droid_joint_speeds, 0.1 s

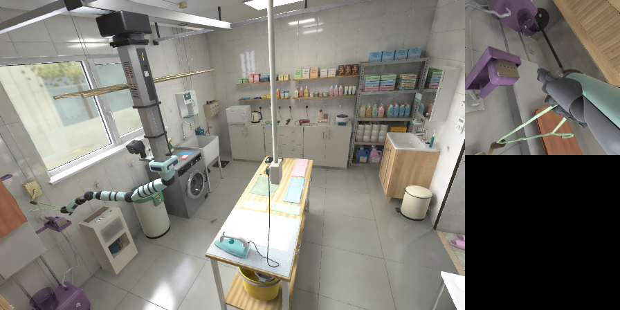R joints -26 65 45 -18 -38 -121, 777 443 1120, 97 23 10, -11 75 -65, 0, tips 60 97 79, 23 56 72, 5 53 76, -12 52 75, -29 49 70. Torso joints 186. Base. Camera -1203 1159 2083, 41 -82 -41, -91 -39 -11

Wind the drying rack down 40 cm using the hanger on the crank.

[0.00, -0.01, 0.03, -0.01, -0.01, 0.00, 1.00, 0.000, 0.000, 0.000, 0.000, 0.000, 0.000, 0.000, 0.000, 0.000, 0.000, 0.000, 0.000, 0.000, 0.000, 0.000, 0.000, 0.000, 0.000, 0.00]
